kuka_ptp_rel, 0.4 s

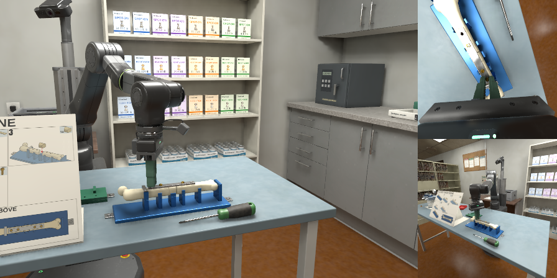R joints -23 55 43 0 82 136, 708 205 934, 0 0 -100, 92 -39 0, 8. Torso joints 392. Base. Camera 1522 51 1227, -91 35 -21, 36 93 1

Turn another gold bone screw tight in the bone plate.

PTP_REL {A1 -0.03, A2 -0.08, A3 0.01, A4 -0.02, A5 0.08, A6 28.41}
GRIP(22.8)
